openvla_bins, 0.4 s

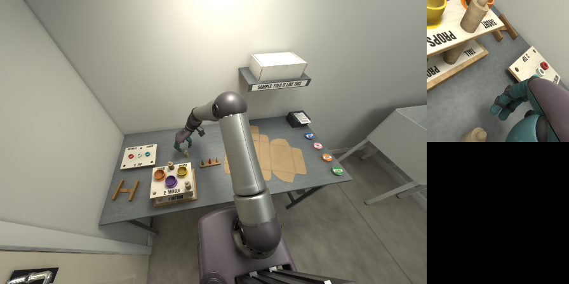R -173 36 862, 0 64 77, -89 34 -29, 39, tips 15 20 125, 23 74 126, 7 74 126, -10 40 66, -21 39 59. Base. Camera 786, 0 -63 -78

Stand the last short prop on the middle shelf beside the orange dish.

128 130 131 128 128 128 103 128 128 128 128 128 128 128 128 128 128 128 128 128 128 128 128 128 128
